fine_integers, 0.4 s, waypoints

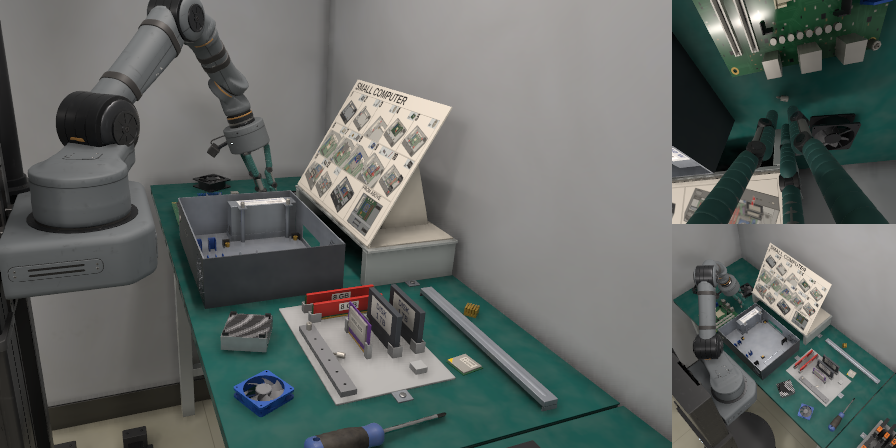R 470 439 48, 32 -7 -95, -46 86 -21, 18. Base. Camera 102 -867 491, 37 86 -35, 93 -37 5
46965,43852,4796,-7329,27434,-2116,1791,0,0,0

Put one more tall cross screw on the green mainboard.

46935,44379,4468,-15142,25963,-1694,1789,-3,11,0
